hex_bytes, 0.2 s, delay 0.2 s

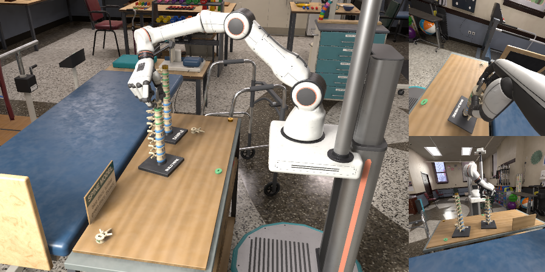R -188 602 1374, 32 94 -11, -35 0 -94, 18, tips 24 40 154, 24 93 156, 9 64 89, -14 61 79, -31 59 72. Base. Camera 903, 0 48 88, 100 0 0

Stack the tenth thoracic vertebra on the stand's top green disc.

7F47FD80E800800800DC37FF7CE8097FD83980D800800800800800800800800800800800800
